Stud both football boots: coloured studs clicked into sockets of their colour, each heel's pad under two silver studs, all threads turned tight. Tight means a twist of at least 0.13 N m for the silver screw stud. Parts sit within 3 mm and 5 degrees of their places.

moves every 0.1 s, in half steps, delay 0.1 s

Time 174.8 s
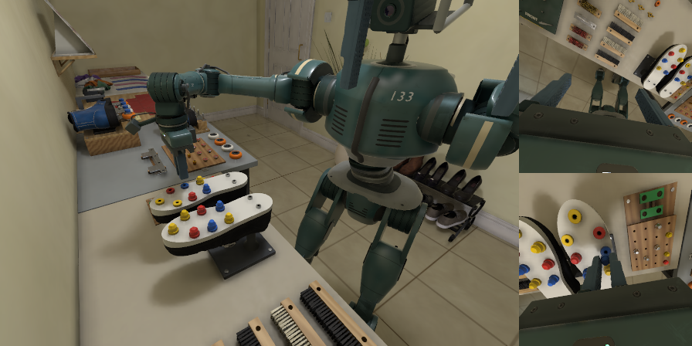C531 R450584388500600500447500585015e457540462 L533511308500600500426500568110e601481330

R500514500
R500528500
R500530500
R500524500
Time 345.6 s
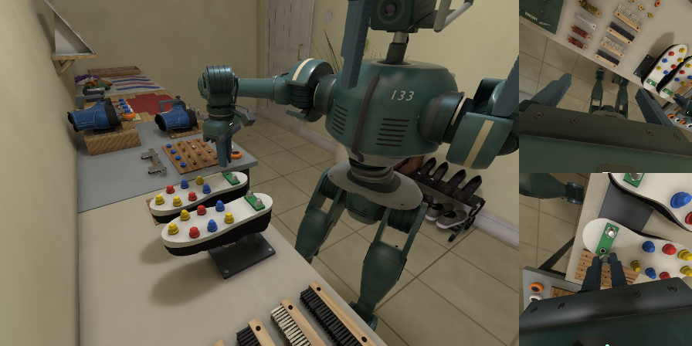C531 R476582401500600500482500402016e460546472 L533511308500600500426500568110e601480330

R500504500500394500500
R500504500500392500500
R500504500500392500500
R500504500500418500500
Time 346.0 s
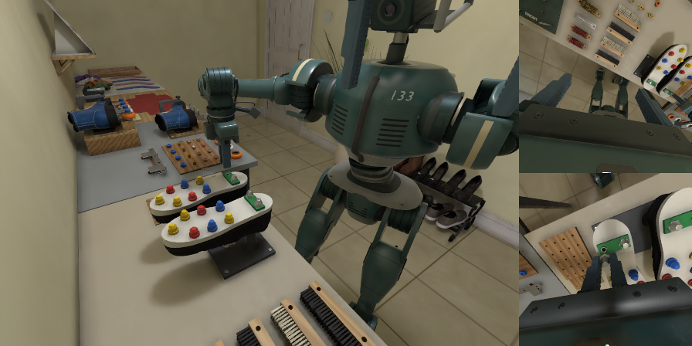C531 R476583401500600500559500419016e460547472 L533511308500600500426500568110e601480330

R500502500500460500500
R500500500
hold
R500500500500500500500
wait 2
R502504503
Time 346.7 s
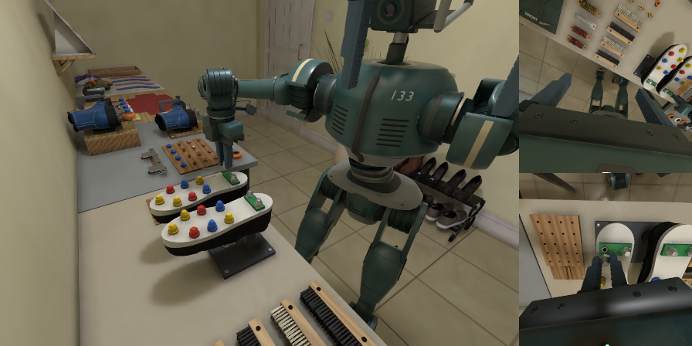C531 R476583401500600500572500431016e459547472 L533511308500600500426500568110e601480330

R506508505
R505518504
R501526502
R498520501
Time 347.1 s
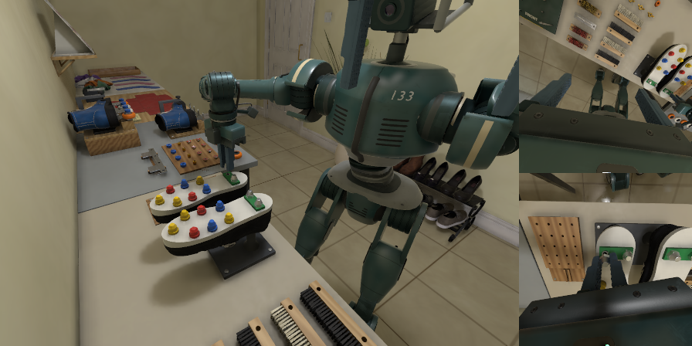C531 R477587402500600500572500431016e460548474 L533511308500600500426500568110e601480330

R498512501
R500510500
R502508499500506500500
R500504500500544500500
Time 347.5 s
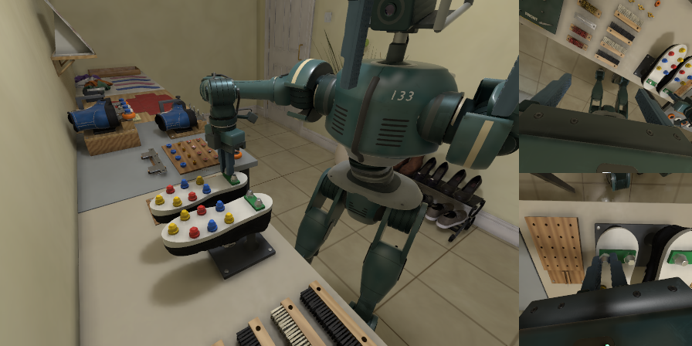C531 R477589402500600500571500429016e460549474 L533511308500600500426500568110e601480330

R500504500500584500500
R500504500500602500500e500494507
R502504499500606500500
R502504499500606500500
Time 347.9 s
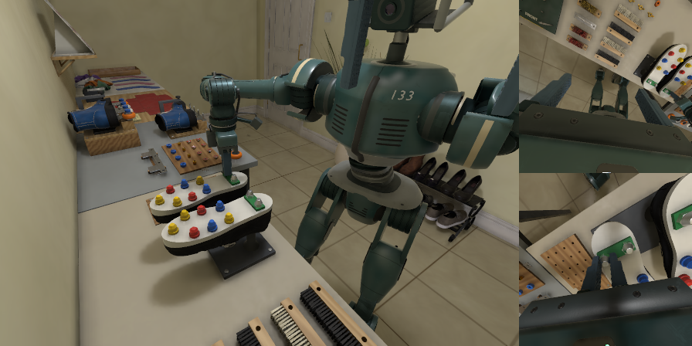C531 R476589402499600500509500400016e460548474 L533511308500600500426500568110e601480330

R502504499499606498500
R502504499499606498500
R502504499500608500500
R500504497502606499500
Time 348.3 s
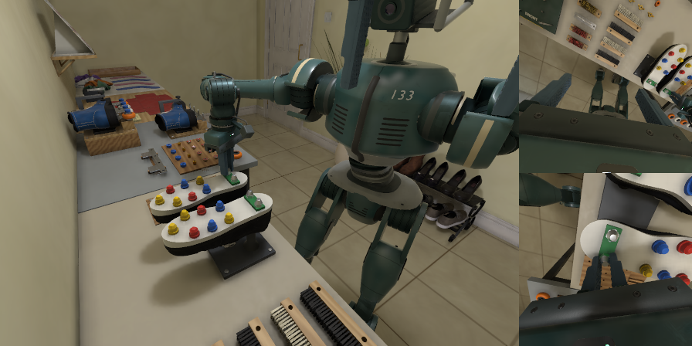C531 R477589402499600500434499425016e460548475 L533511308500600500426500568110e601480330

R500504497500606497500
R500504497500608500500e499494498
R500504497500606500500
R500504497500606500500
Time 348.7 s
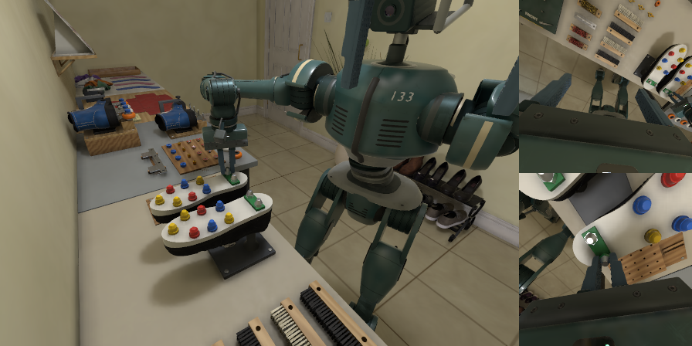C531 R477589403500600500401500484016e460548475 L533512308500600500426500568110e601481330

R499504496500608500500
R499504496500606500500
R498504497500604500500
R498504497500606500500
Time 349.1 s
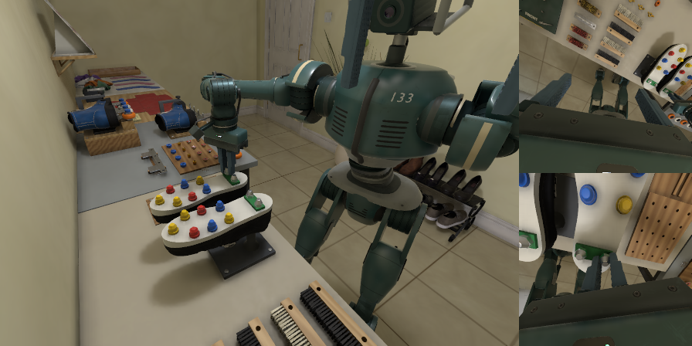C531 R477589402500600500420500560016e460548475 L533511308500600500426500568110e600481330

R498504497500608500500
R498504497500606500500e500494500
R498504497500606500500
R496504498500606500500
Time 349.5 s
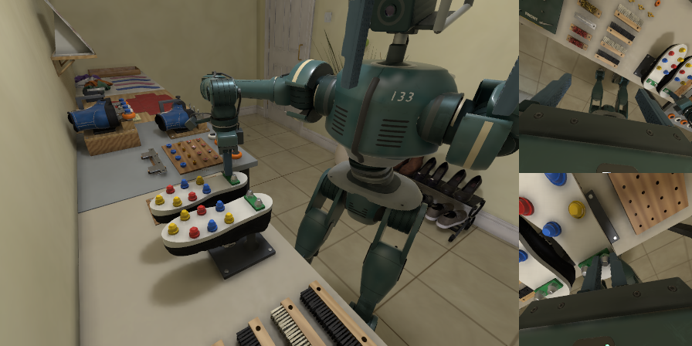C531 R477589402499600500497500600016e460547475 L533511308500600500426500568110e601480330

R496504498502606499500
R497504500502606499500
R497502500500600500500
R497498500500564500500
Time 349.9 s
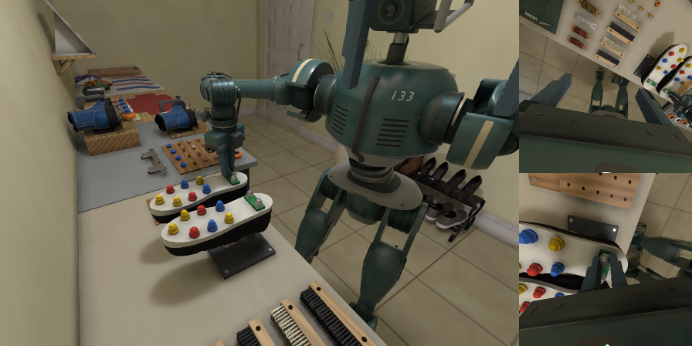C531 R477589402500600500568500573016e460547474 L533511308500600500426500568110e601480330

R497494500
R497492500
hold
hold
R498492501500500500510
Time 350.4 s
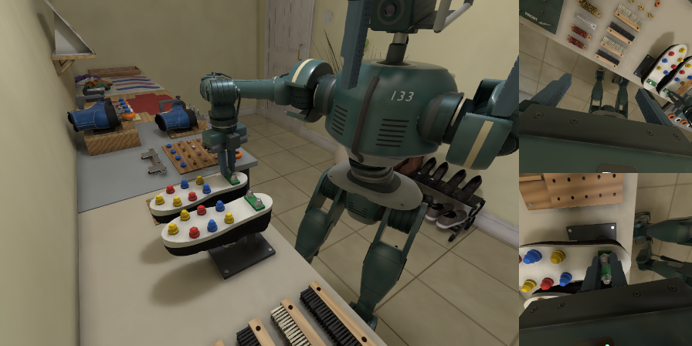C531 R477589402500600500575500566016e460547474 L533511308500600500426500568110e601480330

hold
hold
hold
R499502498500476500500
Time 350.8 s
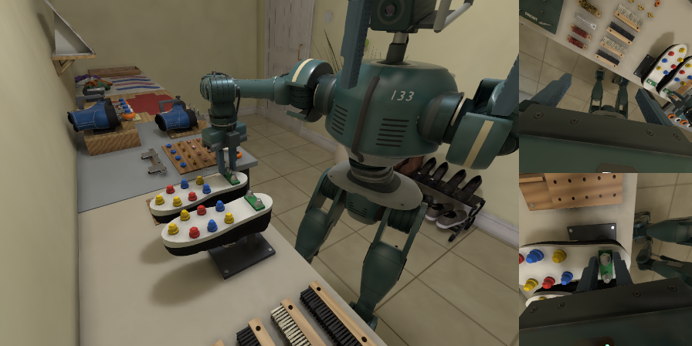C531 R477588402500600500575500566026e460547474 L533511308500600500426500568110e601480330

R500502500500434500500
R500502500500404500500e500496503
R500502500498396501500
R500502500498396501500
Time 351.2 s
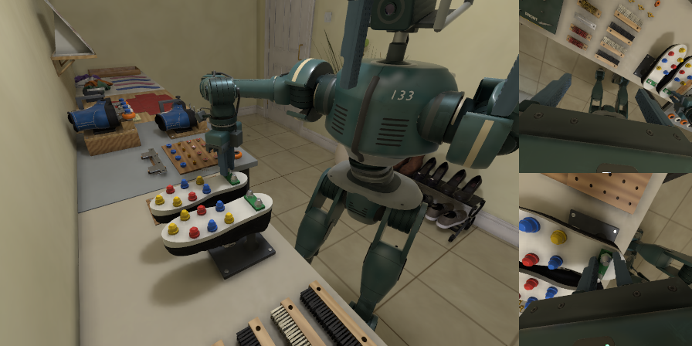C531 R477589402500600500522500598026e460547475 L533511308500600500426500568110e601480330

R500502500500394500500
R500500500500394500500
R500500500498394501500
R501502502498394501500
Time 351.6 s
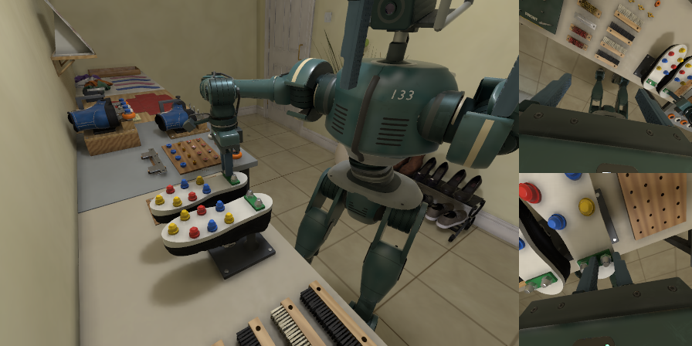C531 R477589402500600500444500583026e460548474 L533511308500600500426500568110e601480330

R500500500500394500500
R500500500500394500500e499494496
R500500500500394500500
R500500500498396501500
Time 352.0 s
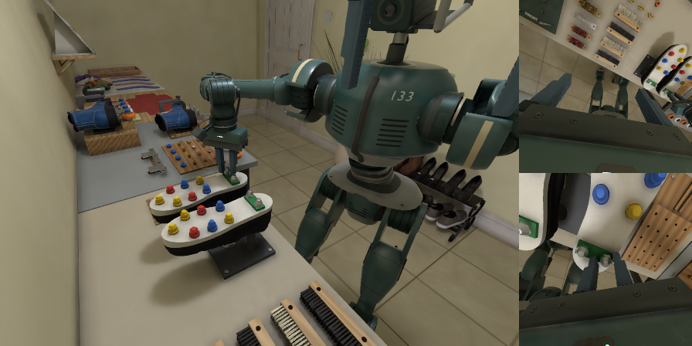C531 R477589402500600500401500517026e460547474 L533512308500600500426500568110e601481330

R500500500498396501500
R500500500500394500500
R500500500500392500500
R500500500500394500500
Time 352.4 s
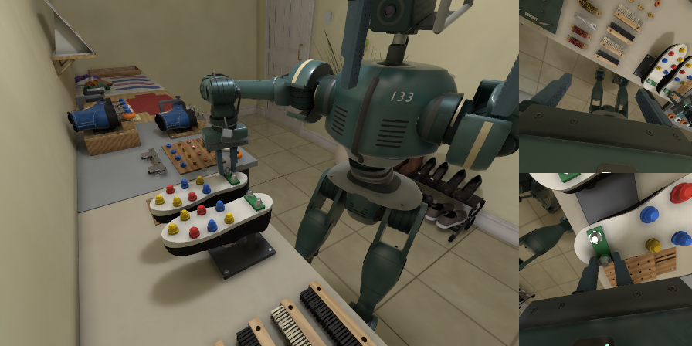C531 R477589402500600500419500441026e460548474 L533511308500600500426500568110e601481330

R500500500500394500500e500496503
R500500500500394500500
R500500500500396500500
R500502500500394500500
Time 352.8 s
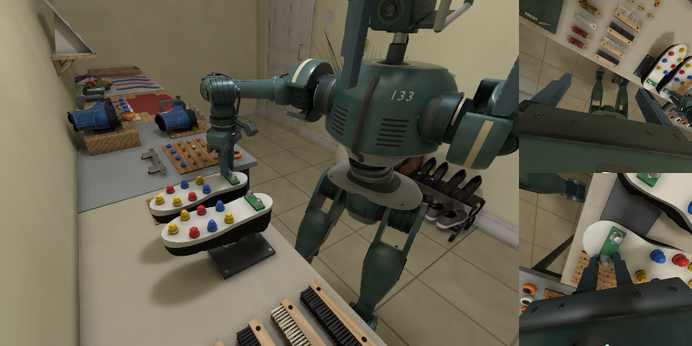C531 R477589402500600500486500401026e460548474 L533511308500600500426500568110e601480330

R500500500500394500500
R500500500500394500500
R500500500500394500500
R500500500497394500500e502492506
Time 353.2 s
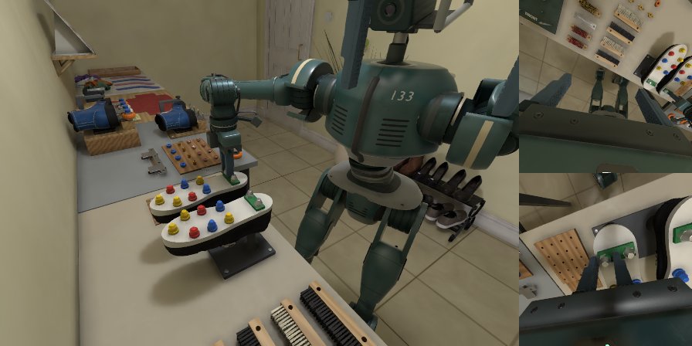C531 R477589402500600500562500421026e460549474 L533511308500600500426500568110e601480330

R500500500497394500500
R500500500500418500500
R500500500501462502500
R500500500500490500500
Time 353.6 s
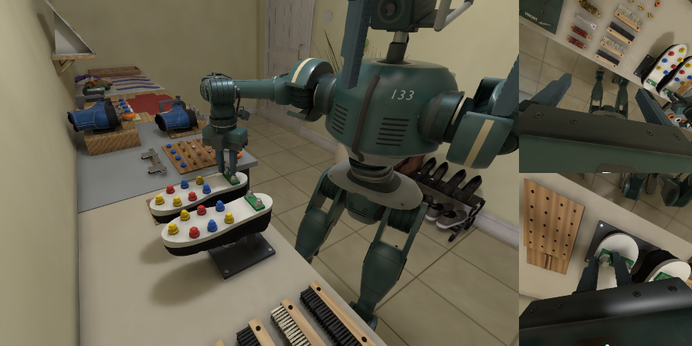C531 R477589402500600500595500468026e460548474 L533511308500600500426500568110e601480330

hold
hold
R500500500500502500474
hold
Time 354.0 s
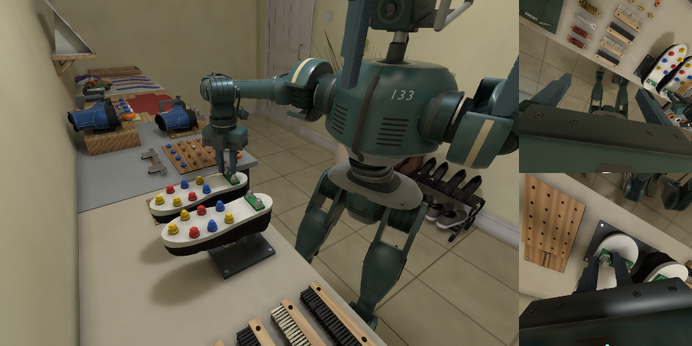C531 R477589402500600500595500468021e460548475 L533511308500600500426500568110e601480330

hold
hold
R500500500500524500500
R500500500500566500500
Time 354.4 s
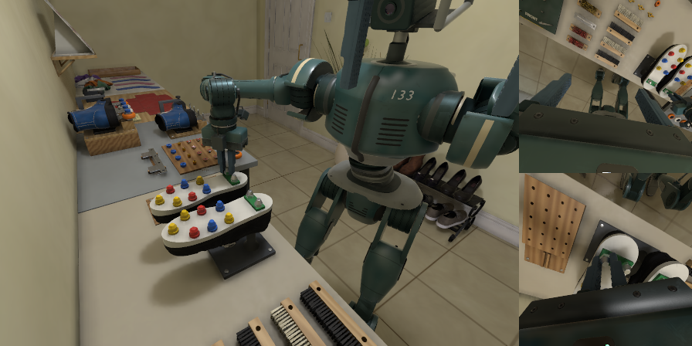C531 R477589402500600500592500461016e460548475 L533511308500600500426500568110e601480330

R500500500500594500500
R500500500502604499500
R500500500502606499500
R502500499502606499500
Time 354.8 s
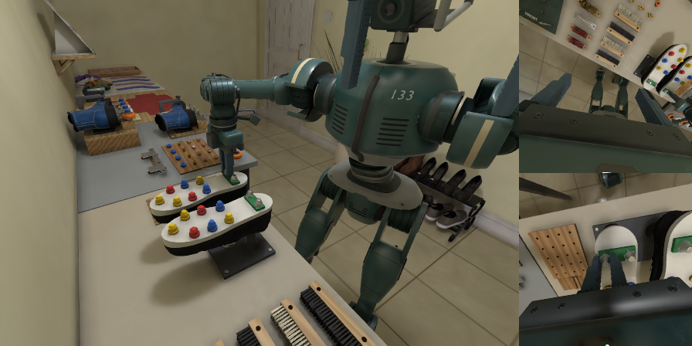C531 R477589402500600500540500408016e460548475 L533511308500600500426500568110e601480330

R502500499502606499500
R502500499502606499500e498494501
R502500499500606500500
R502500499500606500500
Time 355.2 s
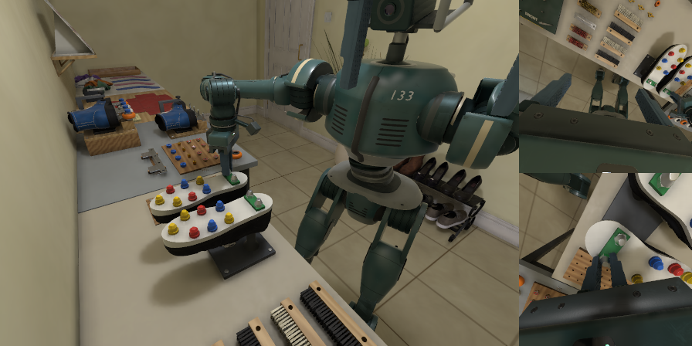C531 R477589402500600500462499408016e460548475 L533511308500600500426500568110e601480330

R502500499502606499500
R502500499502606499500
R502500499502604499500
R502500499500606500500
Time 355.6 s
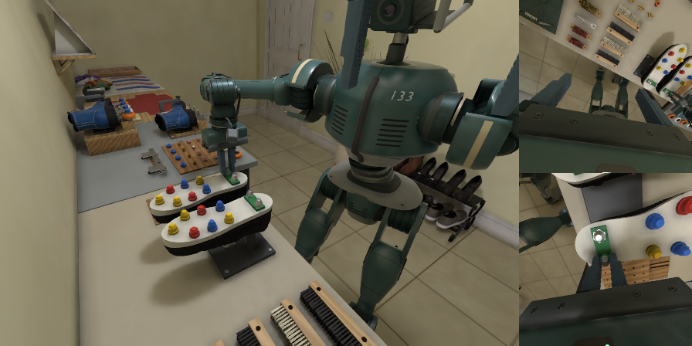C531 R477589402499600500407500464016e460548474 L533511308500600500426500568110e601480330

R502500499500606500500
R500500497499606498500e500494497
R500500497499606498500
R500500497500606500500
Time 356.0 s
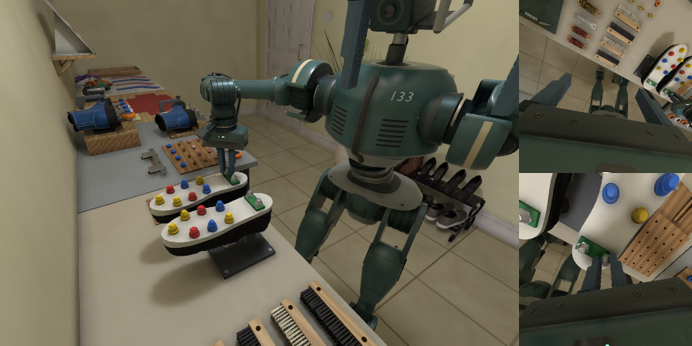C531 R477589402499600500409500542016e460548475 L533511308500600500426500568110e601481330

R500500497502606499500
R499500498499606498500
R499500498500606500500
R499500498500606500500e500494500
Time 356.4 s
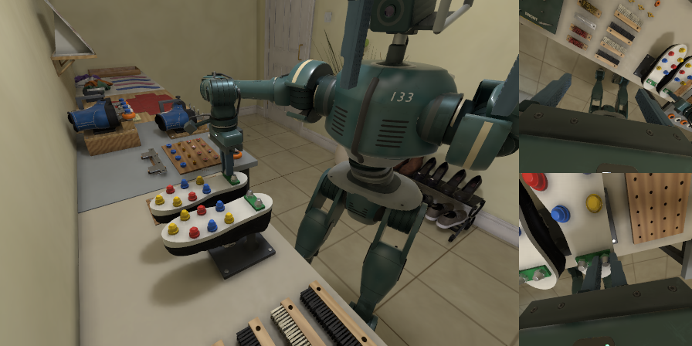C531 R477589402500600500468500595016e460548474 L533511308500600500426500568110e601481330

R499500498500606500500
R499500498500606500500
R500500500500604500500
R500500500500606500500
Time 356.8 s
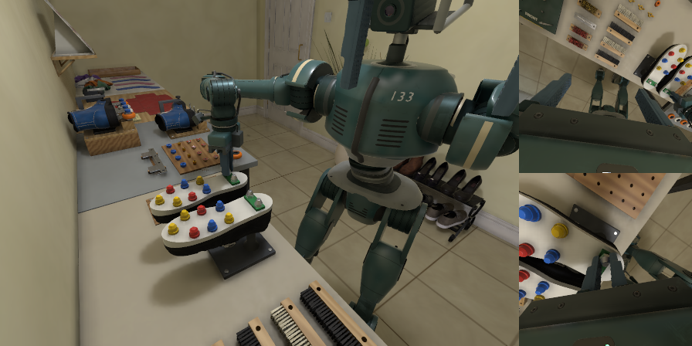C531 R477589402499600500545500589016e460547475 L533511308500600500426500568110e601481330

R500500500502582499500
R500500500500540500500
hold
hold
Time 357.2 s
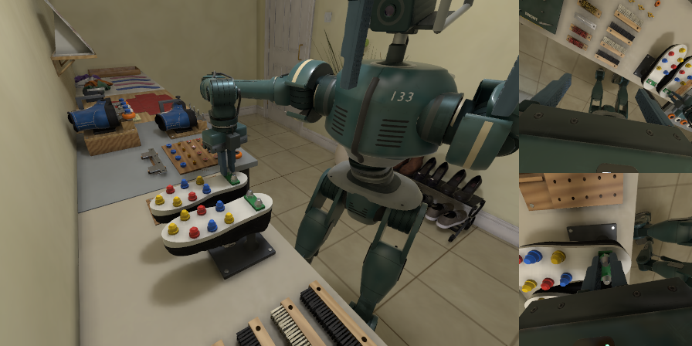C531 R477589402499600500575501566016e460547475 L533511308500600500426500568110e601481330

R500500500500500500510
hold
hold
hold
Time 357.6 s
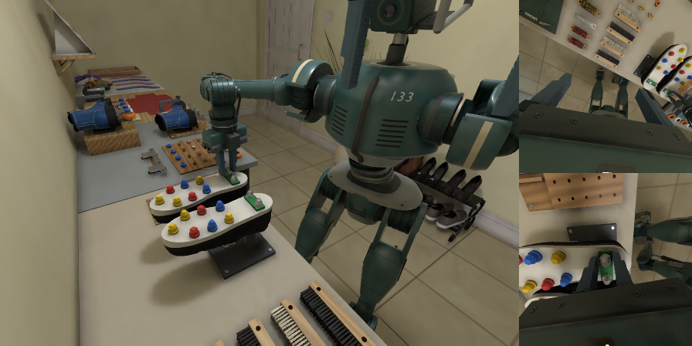C531 R477589402499600500575501566026e460547475 L533511308500600500426500568110e601481330

R500500500500492500500
R500500500500454500500
R500500500500416500500e500496500
R500500500500398500500
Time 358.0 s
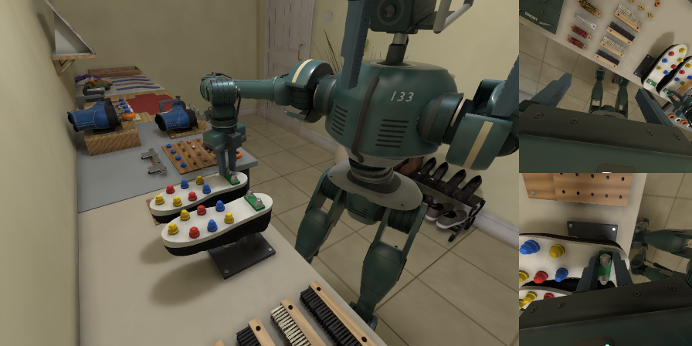C531 R477589402500600500549500587026e460547474 L533511308500600500426500568110e601481330

R500500500500394500500
R500500500500394500500
R500500500500396500500
R500500500498396501500
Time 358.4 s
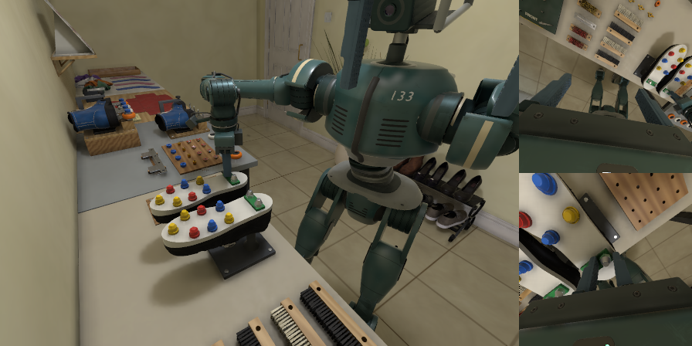C531 R477589402500600500472500596026e460548474 L533511308500600500426500568110e601480330

R500500500498394501500e501496504
R500500500500394500500
R500500500500394500500
R500500500500394500500
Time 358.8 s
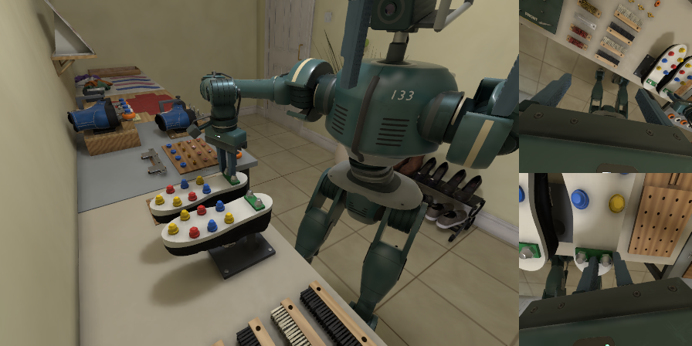C531 R477589402500600500411500546026e460548474 L533511308500600500426500568110e601480330

R500500500500396500500
R500500500500394500500
R500500500499394498500
R500500500499394498500e500494500
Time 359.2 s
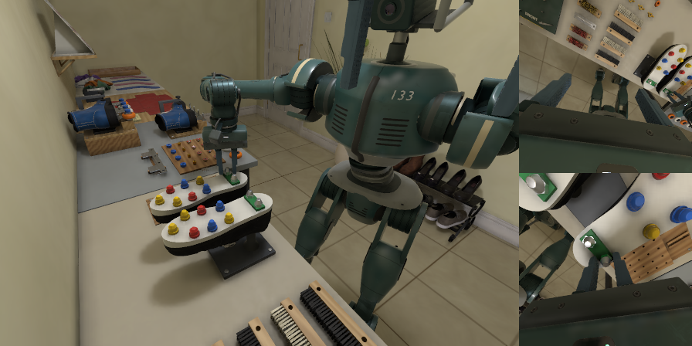C531 R477589402500600500405500468026e460548474 L533511308500600500426500568110e601480330

R500500500498394501500
R500498500498394501500
R500500500500394500500
R500500500500396500500
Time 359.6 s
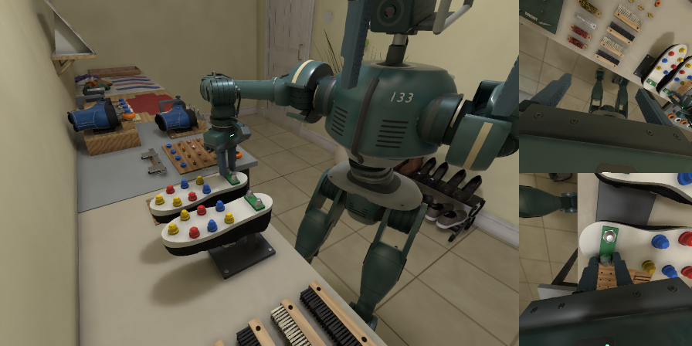C531 R477589402500600500458500409026e460548474 L533511308500600500426500568110e600481330

R500500500500394500500
R500500500500394500500
R500500500498394501500e501496502
R500500500498394501500
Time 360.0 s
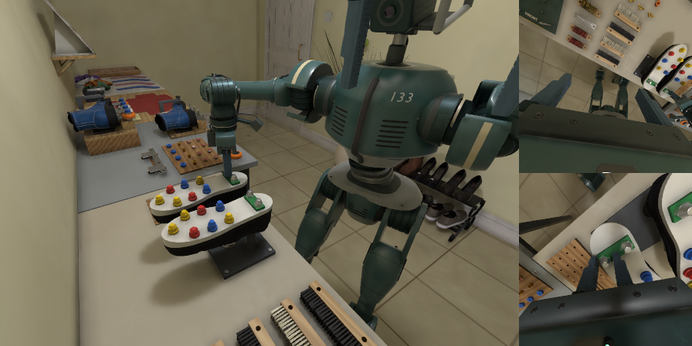C531 R477589402500600500526500404026e460549474 L533511308500600500426500568110e600481330

R500500500500394500500
R500502500500396500500
R500500500500402500500
R498500501500438500500
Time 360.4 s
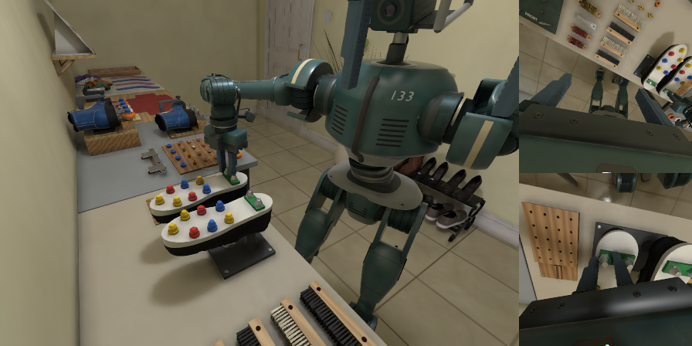C531 R477589402500600500587500451026e460549474 L533511308500600500426500568110e601480330

hold
R500500500500498500500
hold
R500500500500500500474
hold
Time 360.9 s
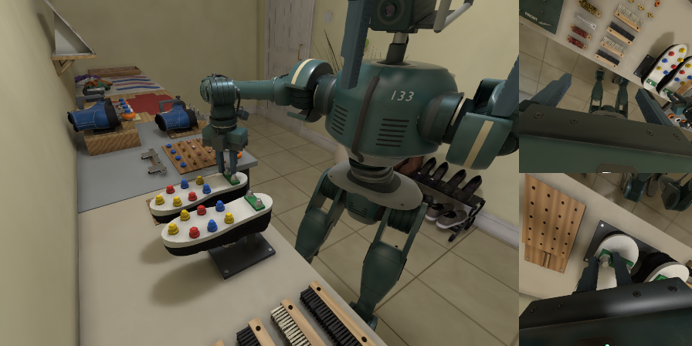C531 R477589402500600500595500468026e460549474 L533511308500600500426500568110e601480330

R500500500
hold
R500500500500508500500
R500500500500546500500
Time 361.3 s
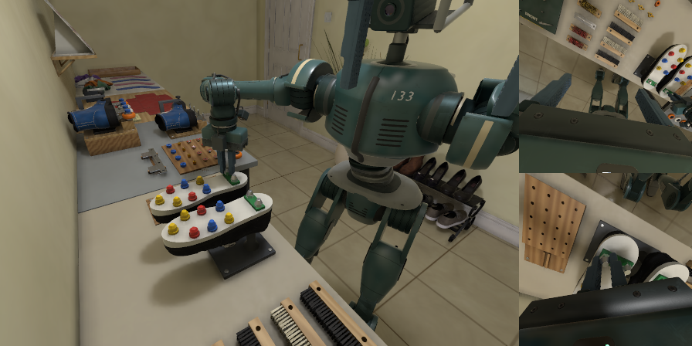C531 R477589402500600500595500467016e460549474 L533511308500600500426500568110e601480330

R500500500500584500500e500492497
R500500500500602500500
R500500500500604500500
R500500500502604499500
